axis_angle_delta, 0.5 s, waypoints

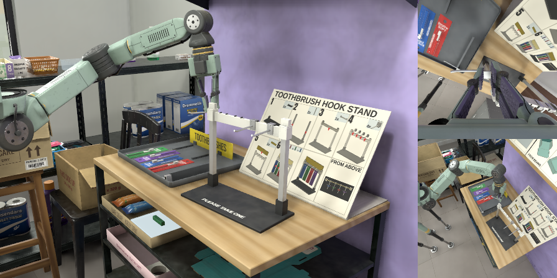R 786 -175 1083, 8 -14 -99, 68 -72 16, 14. Base. Camera 221 -1261 1350, 44 85 -29, 89 -46 0

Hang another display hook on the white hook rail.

position: 0.7 -6.4 7.0; rotation: -0.17 0.07 0.98 29.6; gripper: 0.0
